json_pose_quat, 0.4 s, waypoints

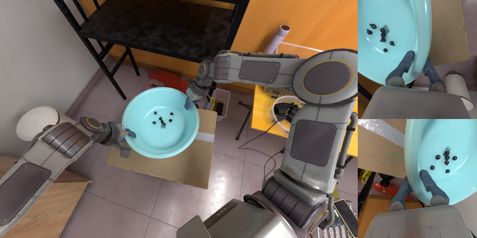R 432 -221 168, -1 37 -93, -1 93 37, 10. L 434 54 169, 0 -36 -93, -1 93 -36, 11. Base. Head -32 66. Camera 211 -31 664, 35 -21 -91, -52 -85 0
{"right": {"position": [0.432, -0.221, 0.168], "rotation": [0.003, 0.006, -0.982, -0.188], "gripper": 0.010}, "left": {"position": [0.434, 0.054, 0.169], "rotation": [0.001, -0.007, 0.983, -0.182], "gripper": 0.011}, "base": [0.000, 0.000, 0.000], "head": [-0.551, 1.149]}

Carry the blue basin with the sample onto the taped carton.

{"right": {"position": [0.429, -0.228, 0.072], "rotation": [0.001, -0.001, -0.984, -0.176], "gripper": 0.000}, "left": {"position": [0.430, 0.046, 0.073], "rotation": [0.002, 0.001, 0.985, -0.172], "gripper": 0.000}}
